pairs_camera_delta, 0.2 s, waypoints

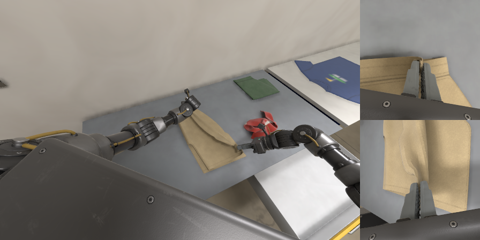R 332 151 711, -69 30 66, 63 -19 75, 4. L 60 -104 921, -4 -6 100, 100 -6 4, 6. Base. Head 20 54. Camera 1552, 0 -58 -81

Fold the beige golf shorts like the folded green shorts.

R: position x=+0 y=+0 z=-1 grip=-3 | L: position x=-1 y=+0 z=-1 rotation rx=+0.1 ry=+0.0 rz=+0.0 grip=-1 | base forward=+0 left=+0 turn_left=+0.0 | head pan=-0.2 tilt=+0.0
